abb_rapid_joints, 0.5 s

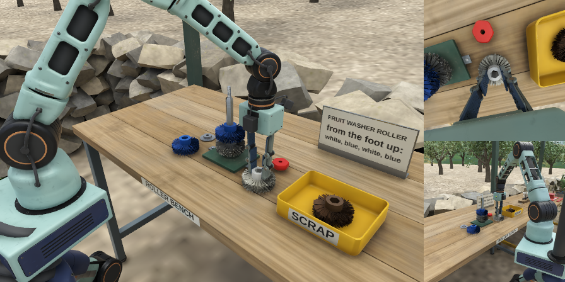R joints 39 32 -3 99 2 50 -30, 414 -331 53, 0 0 -100, -22 -98 0, 32. Torso joints 249. Base. Camera -227 -634 523, 72 51 -48, 55 -83 -5
MoveAbsJ [38.6,31.7,-3.1,98.5,2.3,50.0,-30.0], vmax, fine, tool0;
g_MoveTo 32.5;
Set_torso [249.0];
Set_base [0.0,0.0,0.0];

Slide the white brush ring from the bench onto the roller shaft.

MoveAbsJ [38.5,30.1,-3.2,97.9,2.2,52.1,-29.9], vmax, fine, tool0;
g_MoveTo 21.3;
Set_base [-0.1,0.0,0.0];
